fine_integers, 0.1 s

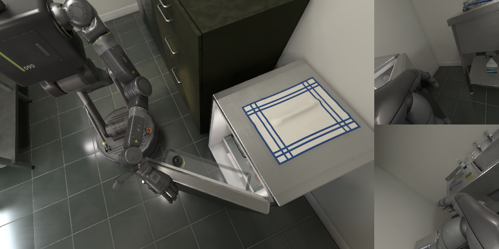R 413 -93 1370, 19 98 -5, 98 -19 -7, 96, tips 15 -12 123, 21 106 124, 4 106 125, -13 107 122, -28 104 102. L 671 224 807, 38 -6 -92, -72 -64 -26, 65, tips 15 -7 124, 21 -86 125, 4 -87 126, -12 -86 122, -28 -92 108. Camera 765 356 1587, -41 10 -91, 39 92 -8
41347,-9339,137047,-14208,-10901,-12698,9600,1493,-1202,12307,2112,10563,12425,394,10632,12533,-1255,10667,12163,-2815,10435,10223,67146,22405,80657,-26858,12770,-5757,6492,1497,-675,12429,2079,-8640,12541,404,-8693,12573,-1213,-8647,12168,-2768,-9174,10839

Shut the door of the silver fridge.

41339,-9352,137026,-14221,-10906,-12706,9600,1492,-1200,12307,2112,10562,12425,393,10631,12533,-1256,10666,12164,-2816,10434,10224,62230,25664,80455,-26800,11397,-5119,6516,1499,-701,12430,2075,-8661,12575,407,-8677,12571,-1210,-8636,12162,-2885,-9102,10883
